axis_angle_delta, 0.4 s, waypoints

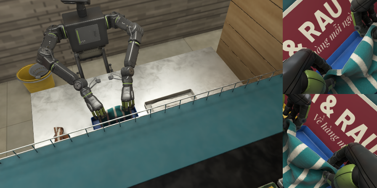R 728 -71 975, 29 12 -95, 89 32 31, 1, tips 16 43 122, 21 60 126, 4 59 125, -13 54 122, -27 56 110. L 731 75 977, 29 -11 -95, -89 33 -31, 0, tips 16 -44 122, 19 -60 126, 4 -58 125, -13 -52 122, -27 -54 109. Base. Camera 1592 -105 2164, -61 20 -77, 34 94 -2

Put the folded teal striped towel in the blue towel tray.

right position: 2.5 0.0 -1.8; rotation: 0.31 -0.95 -0.03 5.5; gripper: 0.0; thumb: 0.3 2.4 -1.2; index: -0.1 -1.8 -0.7; middle: 0.0 -0.8 -0.3; ring: 0.0 0.0 0.0; little: 0.0 -0.1 0.0
left position: 2.5 0.0 -1.8; rotation: -0.35 -0.94 -0.02 5.0; thumb: 0.3 -2.3 -1.1; index: 0.0 2.0 -0.8; middle: 0.0 0.8 -0.4; ring: 0.0 0.0 0.0; little: 0.0 0.0 0.0
base: 0.0 0.0 0.0
